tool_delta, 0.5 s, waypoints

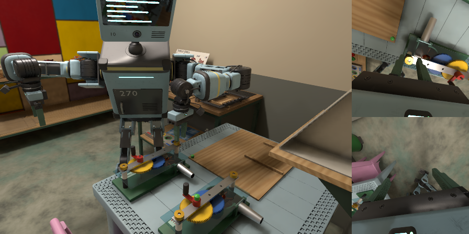R -559 377 823, 0 100 -1, -65 1 76, 110. L 28 441 807, 0 100 0, -66 0 -75, 32. Base. Camera 1308, 1 40 92, 100 -2 0

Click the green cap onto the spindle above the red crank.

R500500500499499500500 L515423566500500503500 B500500500
